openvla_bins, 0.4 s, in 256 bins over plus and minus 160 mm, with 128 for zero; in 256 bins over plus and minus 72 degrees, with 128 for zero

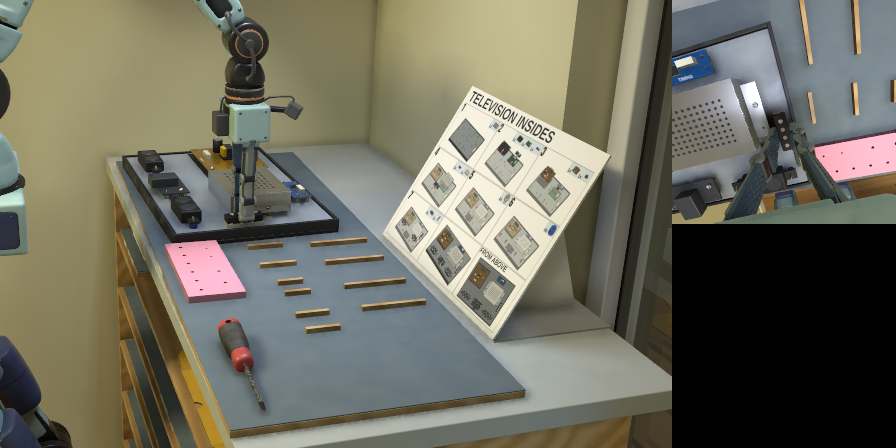R -155 -30 1709, -4 93 36, 37 34 -86, 19. Base. Camera 644, 4 -94 -35

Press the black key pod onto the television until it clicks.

128 128 128 128 128 128 62 128 128 128
